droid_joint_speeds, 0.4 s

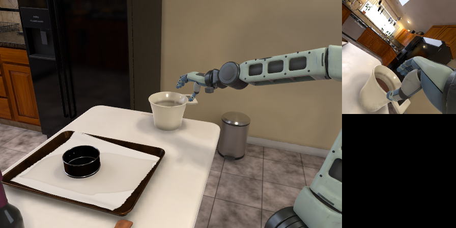R joints 12 -24 -67 121 3 2 -26, 295 -622 178, 19 -49 -85, 32 -79 52, 55, tips 13 6 105, 18 73 106, 3 73 105, -10 73 102, -23 75 92. Camera 809 227 554, -43 -80 -43, -89 46 3

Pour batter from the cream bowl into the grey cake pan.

[-0.22, -0.04, -0.24, 0.12, -0.03, -0.21, -0.02, 0.47, 0.000, 0.017, 0.000, 0.000, -0.017, 0.000, 0.000, -0.019, 0.000, 0.000, -0.021, 0.000, -0.002, -0.020, 0.000]
